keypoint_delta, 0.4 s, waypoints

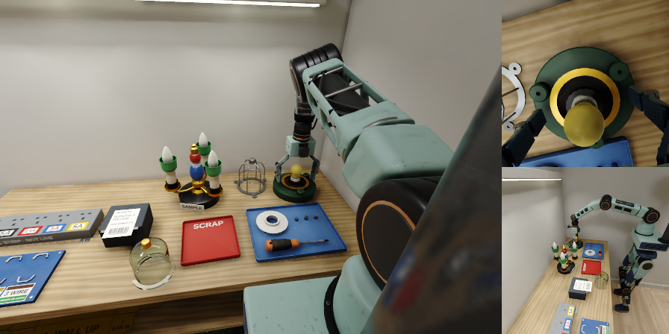R 193 528 797, 0 100 1, 99 0 16, 132. Base. Camera 580, 1 51 86, 100 -2 0

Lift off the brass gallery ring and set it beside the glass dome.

R500508500 B500500500
